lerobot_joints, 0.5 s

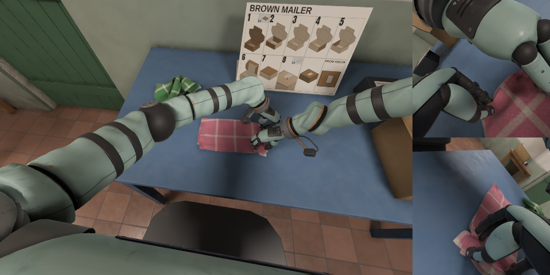R joints 99 52 -131 104 -2 15 67, 410 -134 13, 0 1 -100, 0 100 1, 23, tips 12 21 105, 18 58 106, 4 55 106. L joints 70 2 -59 49 98 -63 -27, 493 -151 12, 0 0 -100, -1 100 0, 0, tips 13 -28 104, 19 -38 104, 4 -41 105. Torso joints 253. Base. Head 9 54. Camera 121 10 562, 48 9 -87, 15 -99 -2
{"right_j1.pos": 99.2, "right_j2.pos": 51.5, "right_j3.pos": -131.3, "right_j4.pos": 104.3, "right_j5.pos": -2.3, "right_j6.pos": 14.9, "right_j7.pos": 66.6, "right_grip.pos": 28, "right_thumb_x.pos": 12.3, "right_thumb_y.pos": 20.7, "right_thumb_z.pos": 104.9, "right_index_x.pos": 17.7, "right_index_y.pos": 57.7, "right_index_z.pos": 105.9, "right_middle_x.pos": 3.6, "right_middle_y.pos": 54.5, "right_middle_z.pos": 105.7, "left_j1.pos": 69.9, "left_j2.pos": 2.3, "left_j3.pos": -59.4, "left_j4.pos": 48.5, "left_j5.pos": 97.6, "left_j6.pos": -63.4, "left_j7.pos": -26.8, "left_grip.pos": 0, "left_thumb_x.pos": 12.7, "left_thumb_y.pos": -27.6, "left_thumb_z.pos": 104.3, "left_index_x.pos": 19.0, "left_index_y.pos": -38.2, "left_index_z.pos": 104.1, "left_middle_x.pos": 4.1, "left_middle_y.pos": -40.6, "left_middle_z.pos": 104.5, "t1.pos": 253.5, "forward.pos": 0.0, "left.pos": 0.0, "turn_left.pos": 0.0, "pan.pos": 8.6, "tilt.pos": 54.3}

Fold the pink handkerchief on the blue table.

{"right_j1.pos": 98.9, "right_j2.pos": 51.4, "right_j3.pos": -131.4, "right_j4.pos": 103.9, "right_j5.pos": -2.3, "right_j6.pos": 14.9, "right_j7.pos": 66.5, "right_grip.pos": 4, "right_thumb_x.pos": 12.2, "right_thumb_y.pos": 29.5, "right_thumb_z.pos": 104.9, "right_index_x.pos": 17.7, "right_index_y.pos": 45.8, "right_index_z.pos": 105.5, "right_middle_x.pos": 3.6, "right_middle_y.pos": 45.0, "right_middle_z.pos": 105.6, "left_j1.pos": 69.7, "left_j2.pos": 2.1, "left_j3.pos": -59.3, "left_j4.pos": 47.9, "left_j5.pos": 97.7, "left_j6.pos": -63.2, "left_j7.pos": -27.4, "left_grip.pos": 0, "left_thumb_x.pos": 13.5, "left_thumb_y.pos": -36.6, "left_thumb_z.pos": 102.0, "left_index_x.pos": 17.1, "left_index_y.pos": -32.2, "left_index_z.pos": 101.2, "left_middle_x.pos": 4.1, "left_middle_y.pos": -38.0, "left_middle_z.pos": 103.2, "t1.pos": 253.1, "forward.pos": 0.0, "left.pos": -0.1, "turn_left.pos": 0.0, "pan.pos": 8.5, "tilt.pos": 54.3}
